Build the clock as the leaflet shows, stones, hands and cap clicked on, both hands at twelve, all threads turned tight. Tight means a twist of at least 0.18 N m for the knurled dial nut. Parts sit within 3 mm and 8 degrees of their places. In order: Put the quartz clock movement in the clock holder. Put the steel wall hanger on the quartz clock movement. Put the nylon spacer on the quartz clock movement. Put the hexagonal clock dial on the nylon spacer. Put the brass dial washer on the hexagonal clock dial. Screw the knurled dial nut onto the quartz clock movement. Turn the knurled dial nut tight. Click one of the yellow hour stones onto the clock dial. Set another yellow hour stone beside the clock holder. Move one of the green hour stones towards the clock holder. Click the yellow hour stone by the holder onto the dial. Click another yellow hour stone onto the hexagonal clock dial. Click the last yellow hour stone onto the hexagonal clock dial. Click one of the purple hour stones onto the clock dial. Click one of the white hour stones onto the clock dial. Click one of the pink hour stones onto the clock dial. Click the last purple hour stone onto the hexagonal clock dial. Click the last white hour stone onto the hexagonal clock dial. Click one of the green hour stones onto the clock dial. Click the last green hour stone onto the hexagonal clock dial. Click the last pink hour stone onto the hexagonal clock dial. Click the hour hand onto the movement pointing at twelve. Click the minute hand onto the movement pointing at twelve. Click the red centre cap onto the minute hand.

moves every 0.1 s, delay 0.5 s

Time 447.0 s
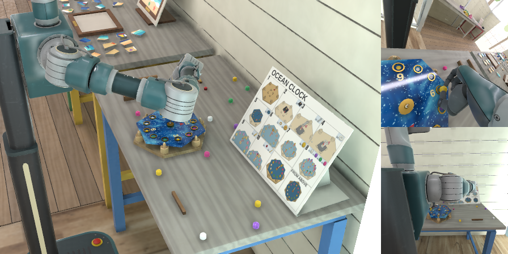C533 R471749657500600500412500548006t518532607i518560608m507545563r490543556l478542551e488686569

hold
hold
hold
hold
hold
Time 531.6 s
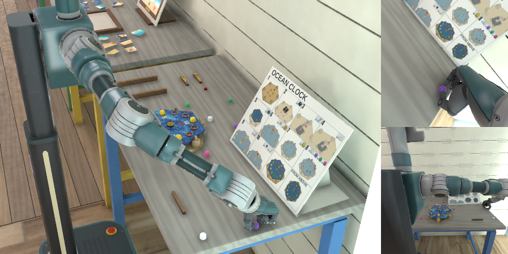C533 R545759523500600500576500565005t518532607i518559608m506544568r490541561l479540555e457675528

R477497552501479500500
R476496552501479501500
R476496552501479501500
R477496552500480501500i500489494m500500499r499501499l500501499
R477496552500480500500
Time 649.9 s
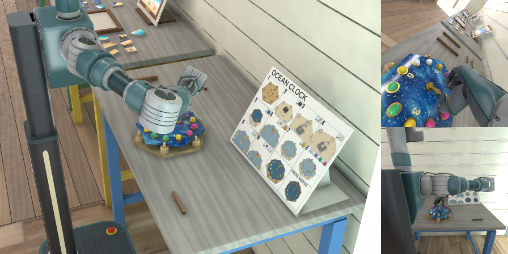C533 R485742642500600500467500594016t517525606i517569608m506544574r490540566l478540559e479677544

R505504549501521500500
R505504549501520499500
R505504549500520499500
R506504549500520499500
R506504549500521499500e511514551
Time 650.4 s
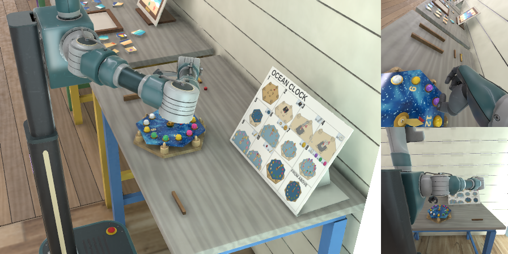C533 R489742665500600500497500600016t517525606i517569608m506544574r490540566l478540559e492680562

R506504549500521499500
R506504549500520499500
R506504549500520499500
R506504549500520499500
R506504549500520499500e493507556
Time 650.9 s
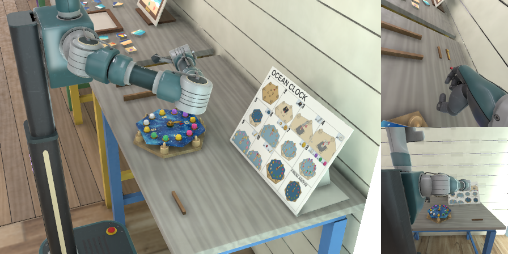C533 R492744689499600500531500595016t517525606i517569608m506544574r490540566l478540559e500688587

R506504548500520499500
R506504548500521499500
R506504548500521499500
R506504549500520499500
R506504547500519499500e472497557
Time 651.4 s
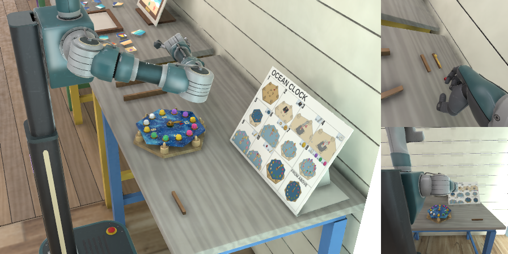C533 R495746714499600500562500578016t517525606i517569608m506544574r490540566l478540559e499694616

R505503540500517499500
R504502531500514499500
R502502517
hold
hold
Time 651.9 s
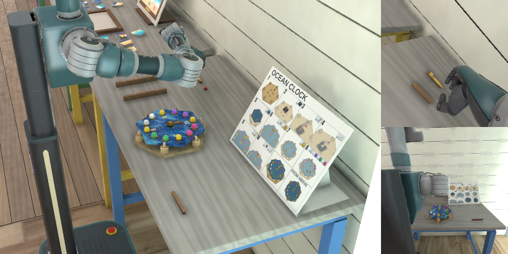C533 R499748738499600500585501552016t517525606i517569608m506544574r490540566l478540559e488695645

hold
hold
hold
hold
hold
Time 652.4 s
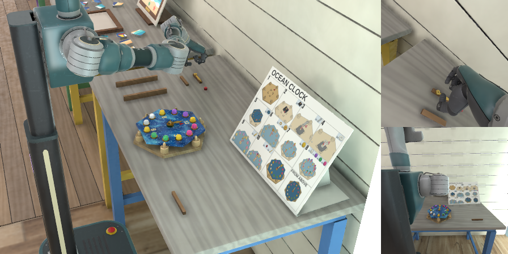C533 R500749750500600500592500538016t517525606i517569608m506544574r490540566l478540559e481694656

hold
R499499498
hold
hold
R500499499500501500500
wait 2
R500509499
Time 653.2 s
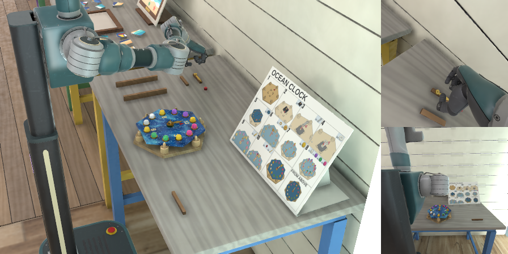C533 R500749749500600500592500539016t517525606i517569608m506544574r490540566l478540559e481694655

R501517498
R502523497
R502520497
R500517498
R499512499
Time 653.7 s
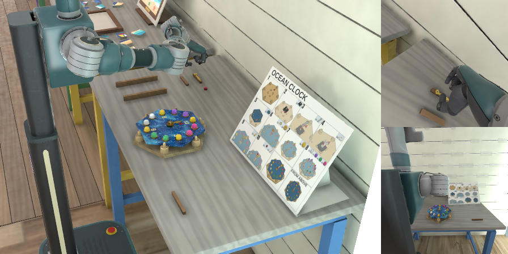C533 R501749749500600500593500538016t517525606i517569608m506544574r490540566l478540559e481695655

R499507500
hold
R499500499
hold
hold
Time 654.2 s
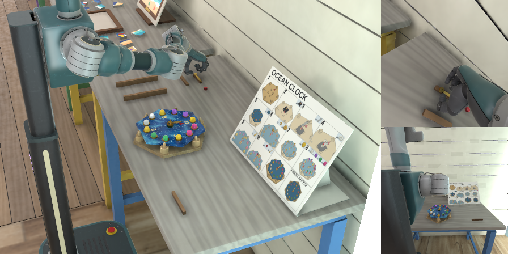C533 R502759748500600500593500538016t517525606i517569608m506544574r490540566l478540559e479699655

hold
hold
Rt500505500i500495500
hold
Ri501495500
